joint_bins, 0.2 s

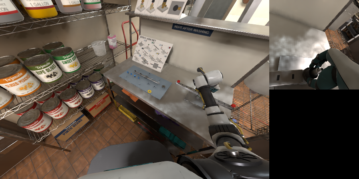R joints 20 43 81 8 -87 69, 450 -611 982, 5 2 -100, 22 -97 -1, 23, tips 14 27 125, 24 65 126, 6 66 125, -10 43 56, -22 41 51. Torso joints 425. Base. Camera 70 -16 1525, 65 -8 -75, -13 -99 0

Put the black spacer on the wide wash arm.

128 129 129 129 127 128 74 127 123 129 128 132 128 128 132 128 128 128 128 128 128 128 128 128 128 128
